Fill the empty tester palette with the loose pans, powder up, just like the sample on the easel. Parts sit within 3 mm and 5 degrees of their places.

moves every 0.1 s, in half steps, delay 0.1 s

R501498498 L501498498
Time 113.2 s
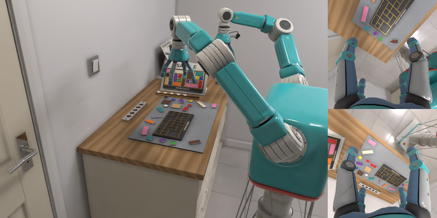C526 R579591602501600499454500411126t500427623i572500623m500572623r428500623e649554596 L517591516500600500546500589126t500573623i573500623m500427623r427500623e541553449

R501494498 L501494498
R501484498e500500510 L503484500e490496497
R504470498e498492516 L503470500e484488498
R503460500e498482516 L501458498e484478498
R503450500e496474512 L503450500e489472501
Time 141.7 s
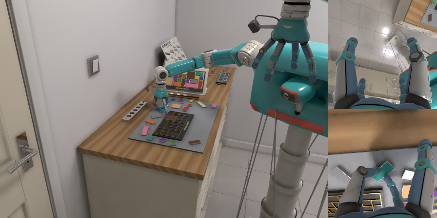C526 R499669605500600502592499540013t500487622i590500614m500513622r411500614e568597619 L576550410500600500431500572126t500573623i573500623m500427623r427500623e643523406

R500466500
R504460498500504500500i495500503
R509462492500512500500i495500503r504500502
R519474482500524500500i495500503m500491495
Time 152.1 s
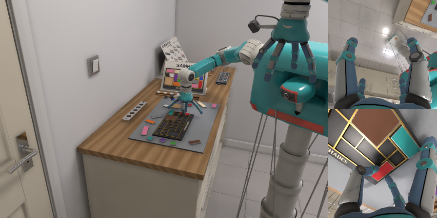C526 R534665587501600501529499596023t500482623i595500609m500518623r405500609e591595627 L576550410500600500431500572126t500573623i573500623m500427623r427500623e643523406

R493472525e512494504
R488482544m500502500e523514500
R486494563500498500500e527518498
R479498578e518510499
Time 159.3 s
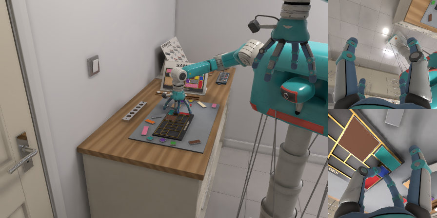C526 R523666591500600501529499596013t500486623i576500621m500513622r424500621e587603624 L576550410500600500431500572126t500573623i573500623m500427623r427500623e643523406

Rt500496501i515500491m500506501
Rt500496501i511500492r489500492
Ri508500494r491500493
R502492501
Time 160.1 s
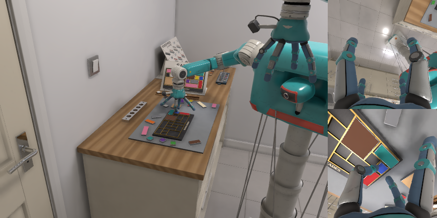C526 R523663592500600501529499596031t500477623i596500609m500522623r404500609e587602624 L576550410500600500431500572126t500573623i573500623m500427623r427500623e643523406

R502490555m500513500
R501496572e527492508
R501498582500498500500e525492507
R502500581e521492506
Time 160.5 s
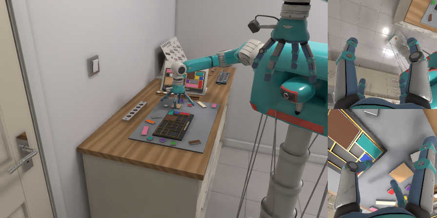C526 R523661604500600501529499596060t500463623i596500609m500537623r404500609e591599626 L576550410500600500431500572126t500573623i573500623m500427623r427500623e643523406

R503504571
R500510551
R501514531
R500512516
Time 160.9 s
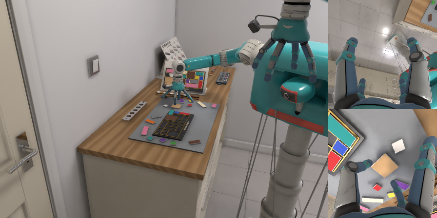C526 R523663617500600500528500596061t500463623i596500609m500537623r404500609e594597627 L576550410500600500431500572126t500573623i573500623m500427623r427500623e643523406

hold
hold
hold
R498512499500498500500
R498524499
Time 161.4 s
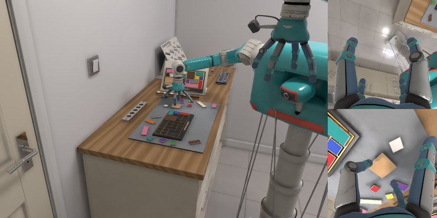C526 R523664619500600501528499596061t500463623i596500609m500537623r404500609e594598627 L576550410500600500431500572126t500573623i573500623m500427623r427500623e643523406

R497522500
R500514500
R500508500
R502504501
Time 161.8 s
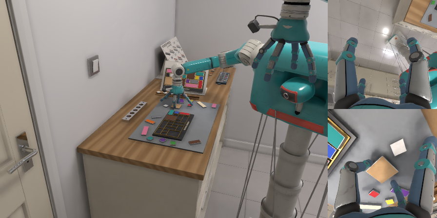C526 R523668618500600501527499596061t500463623i596500609m500537623r404500609e593600626 L576550410500600500431500572126t500573623i573500623m500427623r427500623e643523406

hold
hold
Rt500505500m500496500
Rm500495500
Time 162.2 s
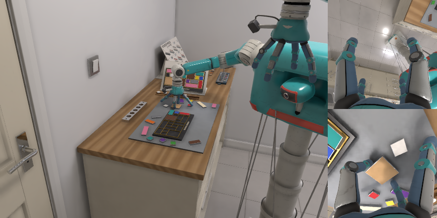C526 R523669619500600501527499596060t500463623i596500609m500537623r404500609e594600626 L576550410500600500431500572126t500573623i573500623m500427623r427500623e643523406

R500498500t500506500m500495500
Rt500506500m500495500
Rt500501500m500495500
Rt500503499m500495499
Rt500506498i498500502m500490497r504500503
Ri496500503m500491497r505500504
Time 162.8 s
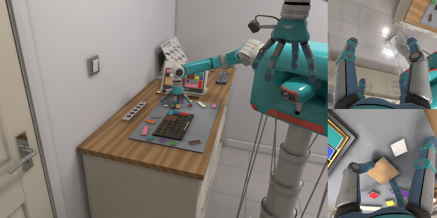C526 R523669619500600501527499596050t500469624i596500609m500532624r404500609e593600626 L576550410500600500431500572126t500573623i573500623m500427623r427500623e643523406

Rt500507498i495500504m500491498r505500504
Rt500506498i496500503m500492498r505500504
Ri495500504m500491498r505500504
Rt500506498i495500504m500490497r506500504
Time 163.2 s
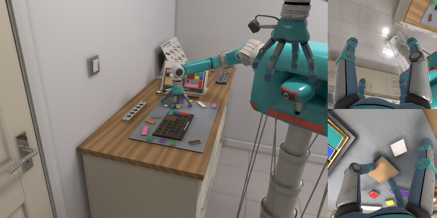C526 R523669619500600501527499596042t500473622i591500613m500528622r409500613e593600626 L576550410500600500431500572126t500573623i573500623m500427623r427500623e643523406

Ri494500504r506500504
R500494500r506500504
R500486500i497500502r506500503
R500472500i496500502r506500503
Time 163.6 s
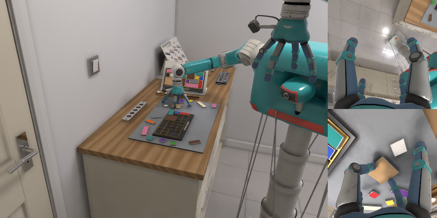C526 R523669619500600501527499596041t500473622i585500618m500528622r416500618e593600626 L576550410500600500431500572126t500573623i573500623m500427623r427500623e643523406

R501462498
R501462488r504500502
R500468474i496500502
R497480452
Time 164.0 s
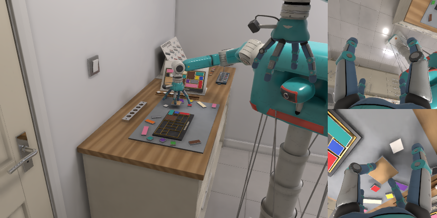C526 R523662617500600501527499596041t500473622i581500620m500528622r422500621e594597627 L576550410500600500431500572126t500573623i573500623m500427623r427500623e643523406

R495490432
R494496414i497500501e475518490
R494498404e467520487
R495498399e460520483
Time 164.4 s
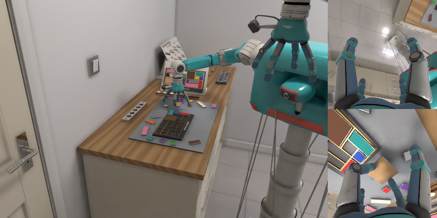C526 R522660606500600501527499596041t500473622i578500621m500528622r424500622e590598626 L576550410500600500431500572126t500573623i573500623m500427623r427500623e643523406

R495498399e455522480
R494498398500500500500
R497496398
R497496398
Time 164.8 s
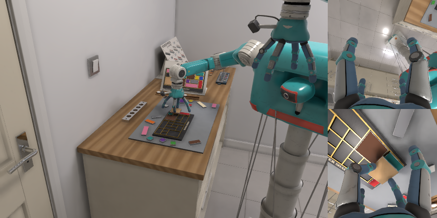C526 R521660582500600501528499596041t500473622i576500622m500528622r424500622e581602622 L576550410500600500431500572126t500573623i573500623m500427623r427500623e643523406

R495498399
R494498398e438530453
R495496399e440532447
R497496398e440534440
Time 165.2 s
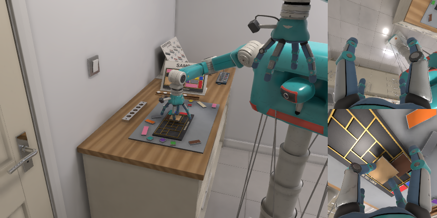C526 R520660561500600502528499596041t500473622i576500622m500528622r424500622e567607614 L576550410500600500431500572126t500573623i573500623m500427623r427500623e643523406

R497498401e444534435
R497502416
R498506432e462514452
R499510456e472500471
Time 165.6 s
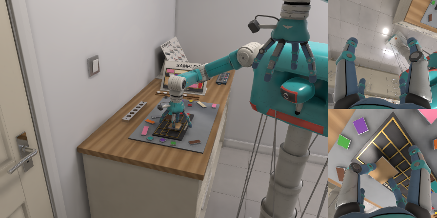C526 R518660540500600501528499596041t500473622i576500622m500528622r424500622e556614601 L576550410500600500431500572126t500573623i573500623m500427623r427500623e643523406

R501512476e483496486
R502508491e494498495
R501502498
hold
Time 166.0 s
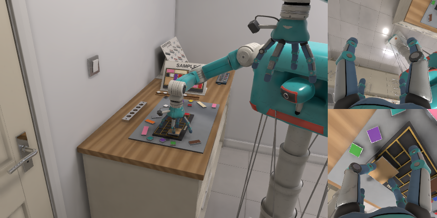C526 R518663534500600501528499596041t500473622i576500622m500528622r424500622e551614597 L576550410500600500431500572126t500573623i573500623m500427623r427500623e643523406

R502498501
R499498502
R493502502
R488506506500502500500
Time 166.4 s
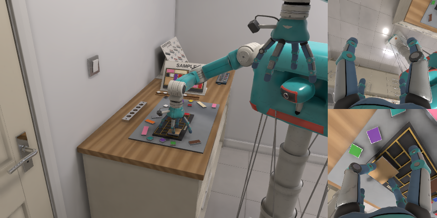C526 R518664534500600501528499596041t500473622i576500622m500528622r424500622e551614597 L576550410500600500431500572126t500573623i573500623m500427623r427500623e643523406

R491506505
R498506503
R502506501
R502504501
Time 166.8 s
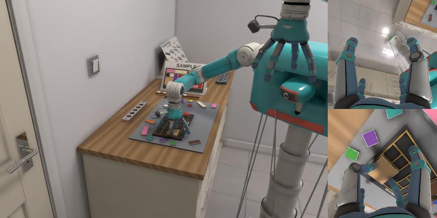C526 R516665534500600501529499596041t500473622i576500622m500528622r424500622e551614597 L576550410500600500431500572126t500573623i573500623m500427623r427500623e643523406

hold
hold
R502498501
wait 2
Rt500503499i505500498m500494498r495500498
Rt500498500i512500494m500501500r487500493
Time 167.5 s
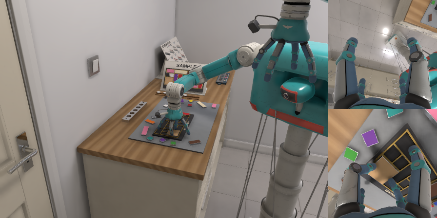C526 R516666534500600501529499596041t500473622i576500622m500528622r424500622e552614597 L576550410500600500431500572126t500573623i573500623m500427623r427500623e643523406

Rt500494501i515500491m500505501r486500491
Rt500494501i512500492m500506501r489500492
Ri509500493r492500494
Ri507500494m500502500r493500494
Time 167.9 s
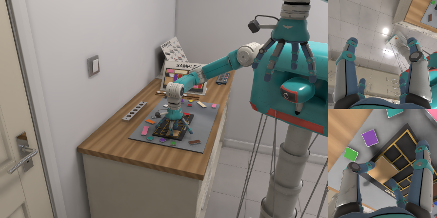C526 R516666534500600501529499596049t500468623i589500614m500531623r411500614e552614597 L576550410500600500431500572126t500573623i573500623m500427623r427500623e643523406

R500488500
R501478498500502500500t500504500m500496500
R495472491500508500500t500509500m500491500r498500498
R486472482500516500500t500504499i499500501m500494499r498500498
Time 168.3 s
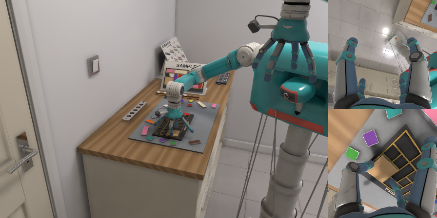C526 R516664534500600501529499596051t500468623i596500609m500533623r407500611e551614597 L576550410500600500431500572126t500573623i573500623m500427623r427500623e643523406

R473482466500530500500t500502500i501500500m500497500r497500497
R466492453500542500500t500504500m500495500e464502452
R463502450500544500500e467504448
R465508457500538500500t500501500m500499500
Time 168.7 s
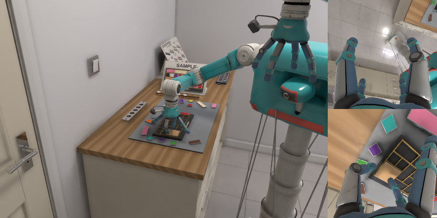C526 R511661527501600501548499588039t500474623i597500608m500526623r407500612e546614590 L576550410500600500431500572126t500573623i573500623m500427623r427500623e643523406

R480516471500526500500t500504499i499500500m500494498r497500498
R490518484499516502500t500500501i501500499m500499500r496500497
R496512492499508502500t500503499i501500499m500495499r497500498
Rt500506498i499500500m500491497r501500501
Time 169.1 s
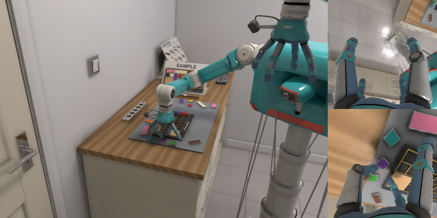C526 R506664521501600501566499575030t500478623i594500611m500521622r405500610e543617582 L576550410500600500431500572126t500573623i573500623m500427623r427500623e643523406

Rt500501500i503500497m500501501r499500499
Rt500498501i503500497
R500498503i502500498
R492500507500498500500i502500498
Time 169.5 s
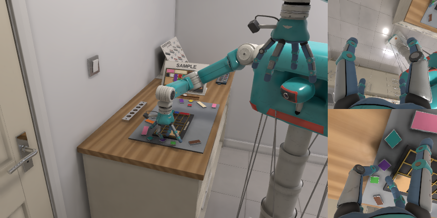C526 R505665520500600501567499575026t500480623i593500612m500520623r405500610e543617581 L576550410500600500431500572126t500573623i573500623m500427623r427500623e643523406

R487504510i502500498
R489508507i505500496
R496512502
R500512500i505500495
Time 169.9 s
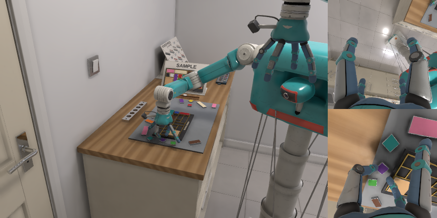C526 R503666521500600501566499575030t500478623i592500613m500522623r405500610e542617581 L576550410500600500431500572126t500573623i573500623m500427623r427500623e643523406

R502512501i503500498
R502508501i502500498
R503504500
Ri501500499
